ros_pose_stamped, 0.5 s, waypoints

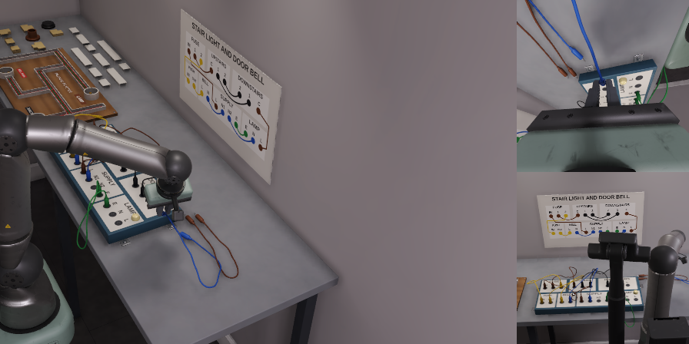R 404 -52 109, 6 41 -91, -99 16 0, 12. Base. Camera -151 -1177 1168, 49 64 -59, 83 -55 9
pose: {position: {x: 0.4044, y: -0.0520, z: 0.1094}, orientation: {x: -0.635, y: 0.744, z: 0.136, w: 0.160}}
gripper: {position: 0.0116}
base: {forward: 0.0000, left: 0.0000, turn_left: 0.000}

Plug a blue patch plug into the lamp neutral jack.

pose: {position: {x: 0.3666, y: 0.0093, z: 0.1196}, orientation: {x: -0.506, y: 0.863, z: 0.002, w: -0.003}}
gripper: {position: 0.0000}
base: {forward: 0.0000, left: 0.0006, turn_left: 0.000}
